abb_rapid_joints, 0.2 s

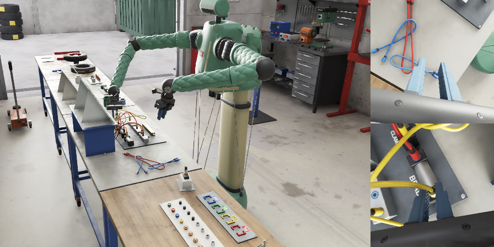R joints 81 48 -116 98 111 -24 -47, 766 -174 887, 17 62 -77, 97 -26 0, 12. L joints 106 77 -120 117 97 -59 -33, 656 417 1096, 12 -31 -94, -93 -36 0, 21. Torso joints 846. Base. Camera 1397 2229 1866, -41 -83 -38, -90 43 2
T_ROB_R: MoveAbsJ [81.0,48.3,-116.2,97.8,110.9,-24.1,-47.0], vmax, fine, tool0;
T_ROB_R: g_MoveTo 11.5;
T_ROB_L: MoveAbsJ [106.1,76.7,-119.7,117.0,97.4,-59.0,-33.3], vmax, fine, tool0;
T_ROB_L: g_MoveTo 21.4;
Set_torso [846.5];
Set_base [0.0,0.0,0.0];

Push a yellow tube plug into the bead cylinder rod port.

T_ROB_R: MoveAbsJ [81.0,48.4,-116.0,97.9,111.1,-24.1,-47.2], vmax, fine, tool0;
T_ROB_R: g_MoveTo 0.3;
T_ROB_L: MoveAbsJ [106.1,76.7,-119.7,117.0,97.4,-58.9,-33.3], vmax, fine, tool0;
Set_base [-0.1,-0.1,0.0];
